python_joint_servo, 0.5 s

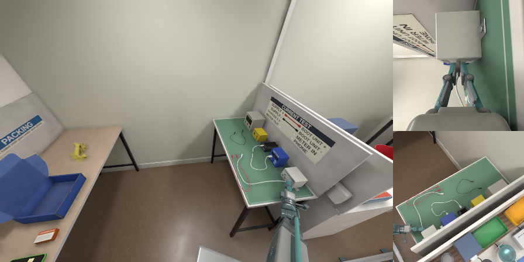R joints 29 54 48 43 -31 40 114, 664 -261 45, 98 -18 0, 0 0 -100, 8. Torso joints 676. Base. Camera 37 195 877, 74 23 -63, 29 -96 0
arm.servo_j([0.514, 0.949, 0.048, 0.043, -0.533, 0.696, 1.998])
arm.gripper.move(0.008)
torso.move(0.676)
base.move(0.000, 0.000, 0.000)

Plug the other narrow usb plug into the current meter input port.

arm.servo_j([0.513, 0.949, 0.048, 0.043, -0.521, 0.693, 1.988])
arm.gripper.move(0.022)
base.move(0.000, 0.000, 0.001)
